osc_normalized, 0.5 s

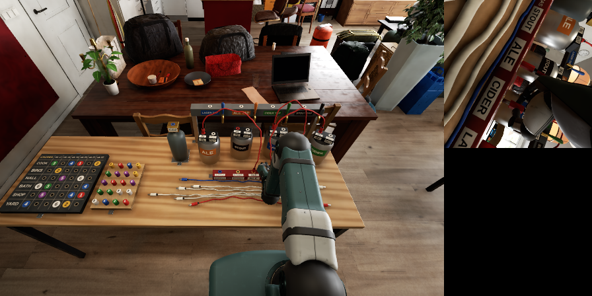R 641 -104 69, 66 -67 -33, 72 69 4, 2, tips 17 34 106, 18 57 108, 7 45 63. Base. Camera 18 172 949, 65 -1 -76, -1 -100 0

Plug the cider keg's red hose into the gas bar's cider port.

[-0.034, 0.004, -0.068, -0.024, -0.087, 0.000, 1.00, 0.000, 0.000, 0.000, 0.000, 0.000, 0.000, 0.000, 0.000, 0.000, 0.000, 0.000, 0.000]
